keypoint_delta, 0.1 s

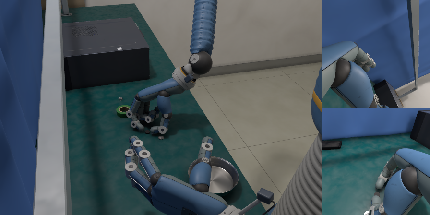R -44 761 931, -16 89 -42, -93 2 38, 10, tips 29 49 176, 32 101 179, 11 70 120, -19 65 106. L 30 546 615, -9 -7 99, 100 3 9, 154, tips 26 17 196, 37 -167 199, 7 -168 200, -22 -169 194. Camera 765, 1 57 82, 100 -1 0

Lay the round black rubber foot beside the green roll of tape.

R500500500496500502505500498t500505500i500495500m500500499r500500500 L500500500500500500500500500
